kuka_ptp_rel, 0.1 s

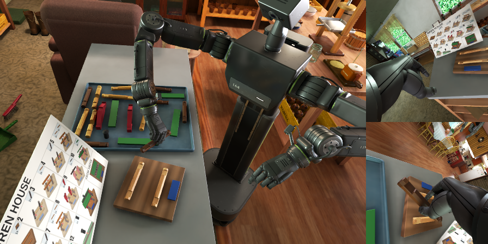R joints 111 49 -125 102 126 -36 -60, 529 -158 131, 20 -1 -98, 7 100 0, 8, tips 13 25 104, 13 53 105, 6 38 54, -9 35 48, -18 34 44. L joints 130 74 -121 124 80 -43 39, 509 220 271, 19 -21 -96, -91 32 -25, 18, tips 13 -18 104, 13 -61 105, 5 -37 62, -8 -34 56, -18 -33 50. Torso joints 742. Base. Camera 960 242 861, -57 -39 -72, -64 76 11

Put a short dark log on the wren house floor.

R: PTP_REL {A1 0.17, A2 -2.52, A3 -0.81, A4 -1.20, A5 -3.98, A6 2.17, A7 8.32}
R: GRIP(0.0)
L: GRIP(17.8)
